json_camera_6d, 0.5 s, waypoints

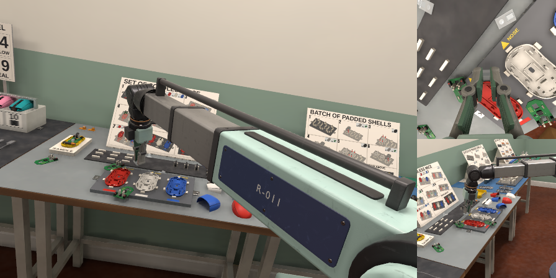R -232 65 961, -14 85 51, 62 48 -62, 11. Camera 1275, 16 -93 -33
{"arm": {"position": [-0.232, 0.065, 0.961], "rotation": [0.770, -0.232, 0.595, 0.623, 0.477, -0.620], "gripper": 0.011}}

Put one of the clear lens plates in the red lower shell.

{"arm": {"position": [-0.278, 0.084, 0.896], "rotation": [0.987, 0.154, 0.048, -0.006, 0.334, -0.942], "gripper": 0.000}}
